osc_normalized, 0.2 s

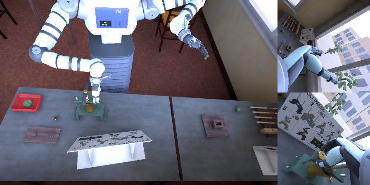R 441 -120 234, 0 0 -100, 97 -24 0, 31, tips 13 17 104, 20 61 105, 5 61 105. L 457 363 617, 94 -28 17, -33 -88 35, 81, tips 13 10 103, 18 -89 104, 3 -89 105. Base. Camera 954 -74 1094, -52 21 -83, 18 98 13

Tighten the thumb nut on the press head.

[-0.001, -0.002, -0.002, -0.003, 0.006, 0.600, 0.23, 0.000, 0.000, 0.000, 0.000, 0.000, 0.000, 0.000, 0.000, 0.000, -0.001, -0.003, 0.001, 0.000, 0.000, 0.000, -1.00, 0.000, 0.000, 0.000, 0.000, 0.000, 0.000, 0.000, 0.000, 0.000, 0.000, 0.000, 0.000]
